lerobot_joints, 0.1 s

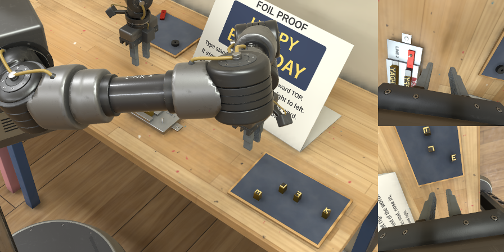R joints 109 40 -119 103 -71 10 37, 523 -321 124, 0 0 -100, -91 -41 0, 23. L joints 100 20 -114 118 -68 -1 121, 438 145 71, 0 0 -100, 91 42 0, 35. Torso joints 768. Base. Camera -10 -1035 1055, 32 63 -71, 89 -45 1
{"right_j1.pos": 108.8, "right_j2.pos": 40.3, "right_j3.pos": -118.7, "right_j4.pos": 103.2, "right_j5.pos": -71.0, "right_j6.pos": 9.8, "right_j7.pos": 36.9, "right_grip.pos": 21, "left_j1.pos": 100.2, "left_j2.pos": 19.8, "left_j3.pos": -113.7, "left_j4.pos": 118.0, "left_j5.pos": -67.6, "left_j6.pos": -0.6, "left_j7.pos": 121.2, "left_grip.pos": 32, "t1.pos": 768.1, "forward.pos": 0.0, "left.pos": 0.0, "turn_left.pos": 0.0}

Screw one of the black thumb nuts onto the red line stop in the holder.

{"right_j1.pos": 108.7, "right_j2.pos": 40.3, "right_j3.pos": -118.7, "right_j4.pos": 103.1, "right_j5.pos": -71.0, "right_j6.pos": 9.8, "right_j7.pos": 36.8, "right_grip.pos": 21, "left_j1.pos": 100.5, "left_j2.pos": 22.7, "left_j3.pos": -115.6, "left_j4.pos": 107.1, "left_j5.pos": -66.9, "left_j6.pos": 3.2, "left_j7.pos": 108.9, "left_grip.pos": 32, "t1.pos": 768.3, "forward.pos": 0.0, "left.pos": 0.0, "turn_left.pos": 0.0}
